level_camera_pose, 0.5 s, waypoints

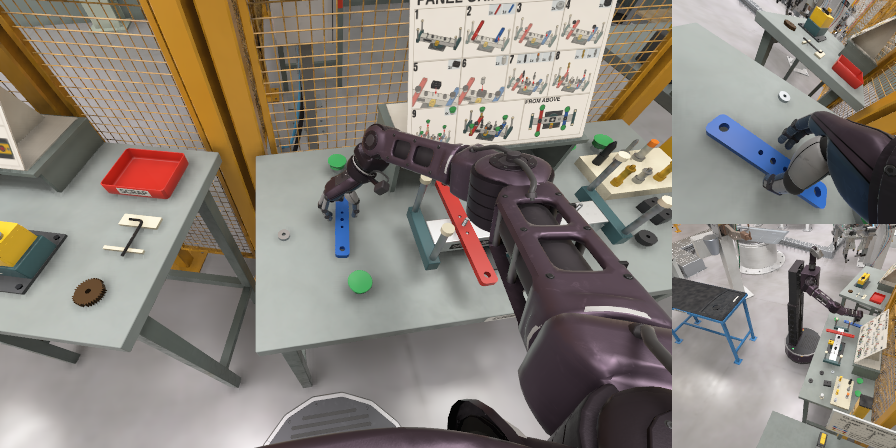R 13 581 434, 12 99 -12, -99 12 2, 44, tips 13 11 105, 20 68 105, 5 68 105, -9 34 56, -18 33 50. Base. Head -8 55. Camera 604, 0 82 57, 100 0 0
R503645359512599488401512502044t500500500i500500500m500500500r500500500l500500500 B500500500 E500500

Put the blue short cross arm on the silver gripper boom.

R503650358512599488401512501031t500503500i500489500m500491500 E501500
